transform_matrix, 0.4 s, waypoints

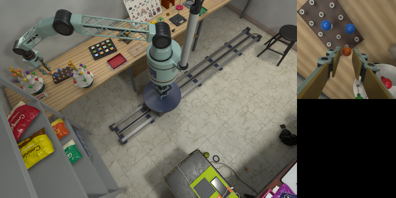R 899 -629 897, -1 -5 -100, 79 61 -4, 32. Base. Camera 625 701 2131, -22 -36 -91, -79 61 -5
matrix: -0.612 0.790 -0.009 0.899 0.790 0.611 -0.051 -0.629 -0.035 -0.039 -0.999 0.897; gripper: 0.032
base: 0.000 0.000 0.000

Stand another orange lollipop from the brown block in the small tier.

matrix: -0.613 0.790 -0.009 0.899 0.790 0.611 -0.052 -0.629 -0.036 -0.039 -0.999 0.877
